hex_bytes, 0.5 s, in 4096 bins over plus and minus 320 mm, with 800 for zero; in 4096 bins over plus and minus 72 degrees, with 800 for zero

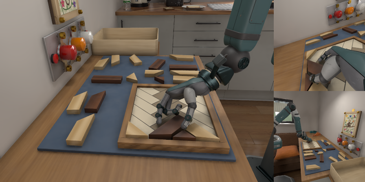R 81 334 443, -35 60 -71, -81 18 56, 36, tips 15 11 124, 15 82 125, 6 43 71. Base. Camera 382, -1 48 88, 100 2 0

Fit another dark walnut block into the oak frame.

7C97E17CE7FF8068369C78008008008008008008007FF80C800800800
